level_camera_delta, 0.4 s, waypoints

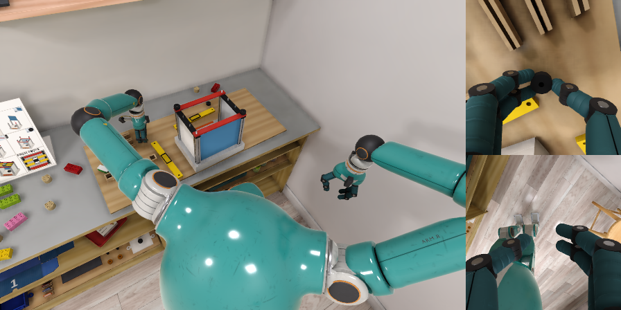R 399 736 433, 0 100 3, 93 1 -38, 31, tips 0 -25 145, 12 23 147, -12 23 147. L -343 957 812, 0 100 0, -7 0 100, 17, tips 0 17 145, 12 -19 146, -12 -16 145. Base. Camera 1001, 6 79 61, 100 -8 0

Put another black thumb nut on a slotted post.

R500500500500500500499t500501500i500499500m500499499 L524383492500491500485t500490496i500510497m500505498
